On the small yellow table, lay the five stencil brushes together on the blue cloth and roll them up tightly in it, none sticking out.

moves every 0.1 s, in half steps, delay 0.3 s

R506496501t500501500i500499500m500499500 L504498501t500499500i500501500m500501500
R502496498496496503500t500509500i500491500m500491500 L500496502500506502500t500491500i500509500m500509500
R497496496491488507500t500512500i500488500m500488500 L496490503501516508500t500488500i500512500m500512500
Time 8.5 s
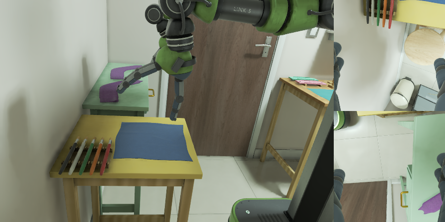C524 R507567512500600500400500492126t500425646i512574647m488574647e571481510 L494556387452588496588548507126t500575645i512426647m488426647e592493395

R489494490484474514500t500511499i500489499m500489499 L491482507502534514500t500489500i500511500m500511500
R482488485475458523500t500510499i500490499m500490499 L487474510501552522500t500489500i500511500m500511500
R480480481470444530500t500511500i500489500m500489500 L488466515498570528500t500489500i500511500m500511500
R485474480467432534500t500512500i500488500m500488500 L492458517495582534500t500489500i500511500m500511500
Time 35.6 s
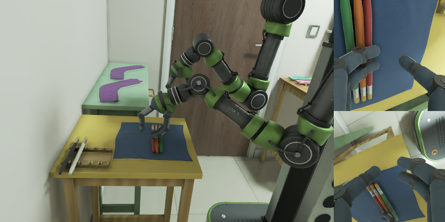C524 R521589486500600500597500476023t500479645i512519646m488519646e603588498 L491605436458591498409458495027t500523645i512478647m488478647e603587398

L399498425501498494500
L399498425
L399496425500498496500
L401496427500500496500
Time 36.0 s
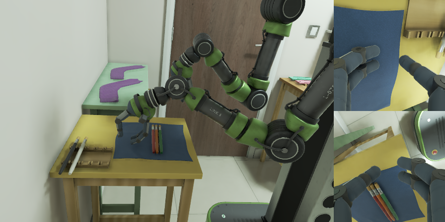C524 R521589486500600500597500476023t500479645i512519646m488519646e603588498 L474604423462592498408462495027t500523645i512478647m488478647e590584399

L402502441500500496500
L406506458
L434506477
L465502488
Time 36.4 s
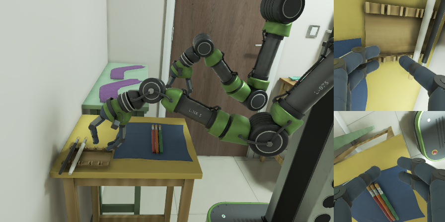C524 R521589486500600500597500476023t500479645i512519646m488519646e604588498 L457604411465593498407465494027t500523645i512478647m488478647e576578398

hold
hold
hold
hold
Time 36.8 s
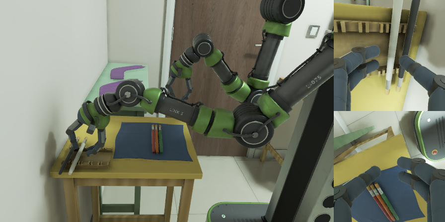C524 R521589486500600500597500476023t500479645i512519646m488519646e604588498 L445606406466594498406466494027t500523645i512478647m488478647e565572397

L498518502t500496501i500505500m500506500
L494534501
L492532499t500495500i500505500m500506500
L492518499t500494500i500505500m500506500
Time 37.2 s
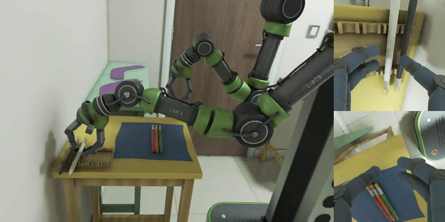C524 R521589486500600500597500476023t500479645i512519646m488519646e604588498 L444606405466594498406466494027t500523645i512478647m488478647e565572397

Lt500494500i500505500m500506500
L500496500t500494500i500505500m500506500
L502482500t500494500i500505500m500506500
L508466503t500499499i500503500m500501499
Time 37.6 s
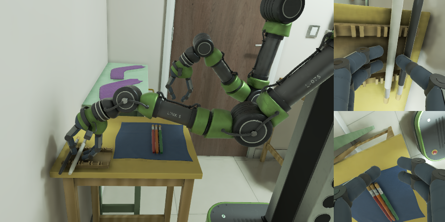C524 R521589486500600500597500476023t500479645i512519646m488519646e604588498 L443610406466594498406466494017t500518646i512483647m488484647e564571397

L539462516t500496498i500503499m500504498
L573468532500500502500t500492496i500505497m500507497
L604482547500500504500t500490496i500507497m500508497
L615490558499500506500i500506497
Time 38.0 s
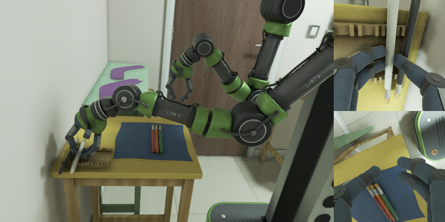C524 R521589486500600500597500476023t500479645i512519646m488519646e604588498 L443608406466594498406466494008t500513647i512487647m488488648e564571397

L618496563
L618500565500500504500
L618502565500500504500
L618502565500500504500
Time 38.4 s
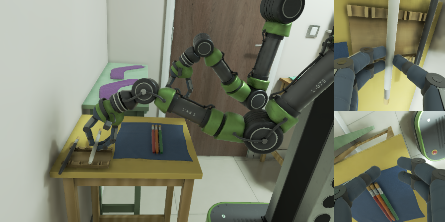C524 R521589486500600500597500476023t500479645i512519646m488519646e604588498 L454605411464593498407464494007t500513645i512488647m488489647e576578398

L620502565500502504500
L618500565500502504500
L618502565500502504500
L616500564499500506500
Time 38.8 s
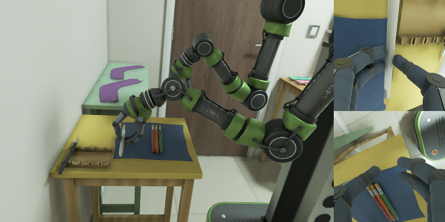C524 R521589486500600500597500476023t500479645i512519646m488519646e603588498 L476605423461592498408461494007t500512645i512488646m488489647e592584399

L612504562
L601508555500500504500
L574524540
L544536523
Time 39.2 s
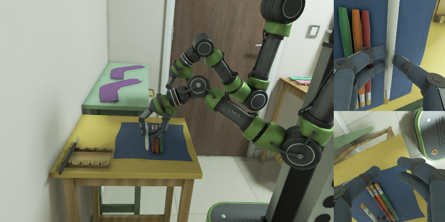C524 R521589486500600500597500476023t500479645i512519646m488519646e603588498 L495605434458591497409458495007t500512645i512488646m488489647e606587396

L519532510
L508520503
hold
hold
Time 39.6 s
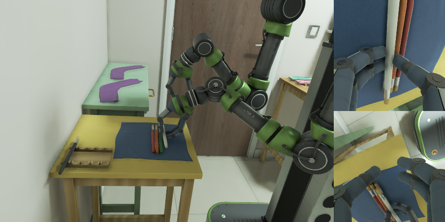C524 R521589486500600500597500476023t500479645i512519646m488519646e603588498 L508608441457590497410456495007t500512645i512488646m488489647e614588393

hold
hold
L500496500t500496498i500503499m500504498
L498494500t500499500i500501500m500501500
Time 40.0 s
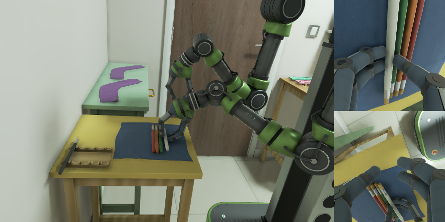C524 R521589486500600500597500476023t500479645i512519646m488519646e603588498 L509611442457590497410457495007t500512645i512488646m488489647e615588392

L498492500t500502500i500499500m500498500
L498492500t500503500i500497500m500497500
L496492500t500504500i500496500m500496500
L496488500t500507500i500492500m500492500
L494478499t500507500m500492500
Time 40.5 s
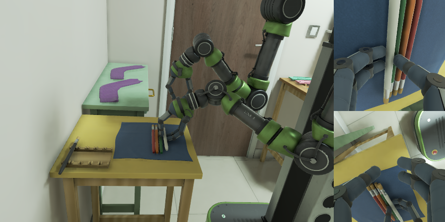C524 R521589486500600500597500476023t500479645i512519646m488519646e603588498 L509610442457590497410457495010t500514646i512487647m488487647e615588392

L488470497
L455470485m500497499
L419478471500500498500i500499500
L393486451
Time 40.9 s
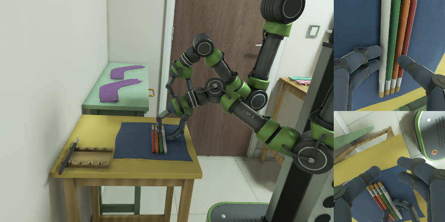C524 R521589486500600500597500476023t500479645i512519646m488519646e603588498 L508609442457590497410457496023t500521646i512481647m488481647e614588393

L382492437500500496500
L381496429500500496500
L383496425500500496500
L383496425500500496500
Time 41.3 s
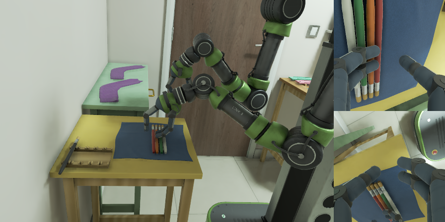C524 R521589486500600500597500476023t500479645i512519646m488519646e603588498 L495605437458591497409458495027t500523646i512478647m488478646e607587397

L383496425500500496500
L381496425501498494500
L381496425
L381496425500498496500
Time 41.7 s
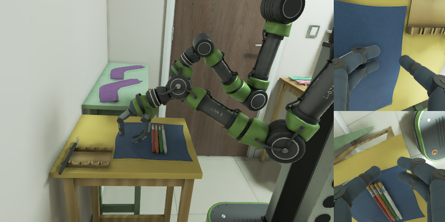C524 R521589486500600500597500476023t500479645i512519646m488519646e603588498 L477605426461592498408461495027t500523646i512478647m488478646e593584399

L383496427500500496500
L384502440500500496500
L392506454
L424506474
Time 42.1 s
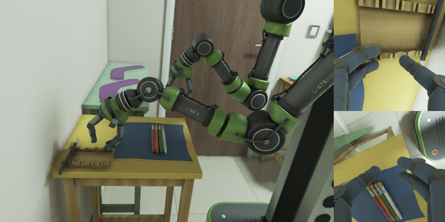C524 R521589486500600500597500476023t500479645i512519646m488519646e604588498 L457605414464593497407464495028t500523646i512478647m488478646e576578399

hold
hold
L500498500
hold
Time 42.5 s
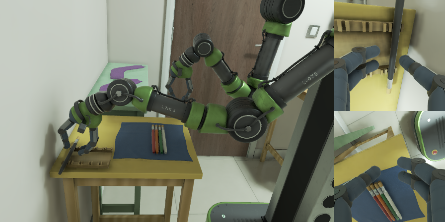C524 R521589486500600500597500476023t500479645i512519646m488519646e604588498 L439606406466594498406466494028t500523646i512478647m488478646e560568397

hold
L496518502t500495500i500505500m500504500
L492534501500498500500
L490532501t500495500i500505500m500504500
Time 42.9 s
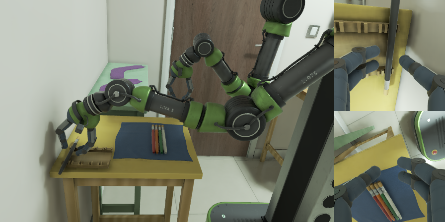C524 R521589486500600500597500476023t500479645i512519646m488519646e604588498 L438606405466594498406466494028t500523646i512478647m488478646e559567397

L492518499t500494500i500505500m500504500
L496504500t500495500i500505500m500504500
L500496498t500494500i500505500m500504500
L502480500t500494500i500505500m500504500
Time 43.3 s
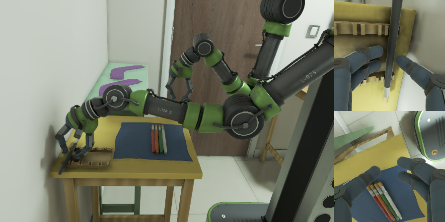C524 R521589486500600500597500476023t500479645i512519646m488519646e604588498 L436610406466594497406466494018t500518646i512483647m488482646e558566397

L508466501t500499500i500501500m500504501
L539462514t500498499i500502499m500500501
L573470528500500502500t500495498i500504498m500502499
L602482543500502504500t500491496i500507497m500504497
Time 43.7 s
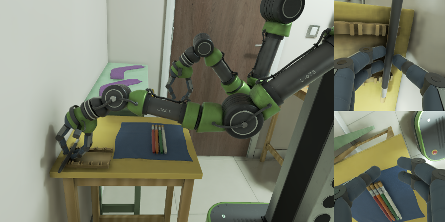C524 R521589486500600500597500476023t500479645i512519646m488519646e604588498 L436609405466594497406466494009t500512646i512487647m488486647e557566397

L615490550t500490495i500508497m500507496
L619496555500500504500t500491496m500507497
L619500557500500504500
L621502557500500504500
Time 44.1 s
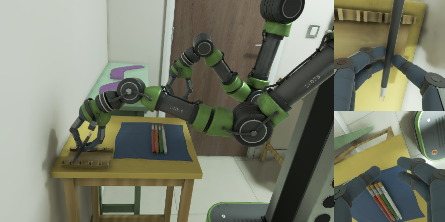C524 R521589486500600500597500476023t500479645i512519646m488519646e604588498 L445605409465594497407465494008t500512646i512488647m488486647e565572398

L621502557500502504500
L621500557
L619500557502500504500
L619500559502500504500
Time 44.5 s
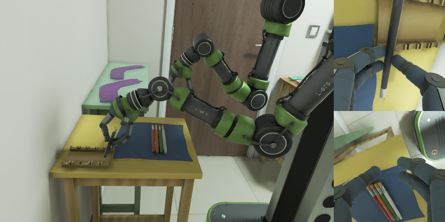C524 R521589486500600500597500476023t500479645i512519646m488519646e604588498 L467605420462592497408462495007t500511645i512488647m488486646e582581399

L619502557
L619500557500502504500
L619502557
L613504554500500504500
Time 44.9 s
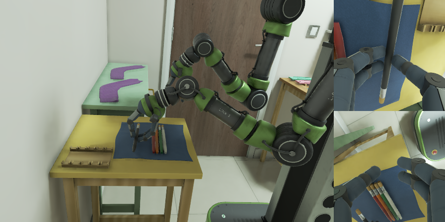C524 R521589486500600500597500476023t500479645i512519646m488519646e603588498 L484605428460591498409460495007t500511645i512488647m488486646e598586398

L602508547500500504500
L571522534
L542536521
L519534508
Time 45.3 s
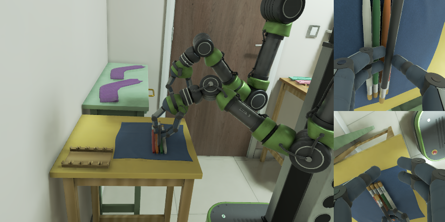C524 R521589486500600500597500476023t500479645i512519646m488519646e603588498 L505605439457590497410457495007t500511645i512488647m488486646e611588394

hold
hold
hold
hold
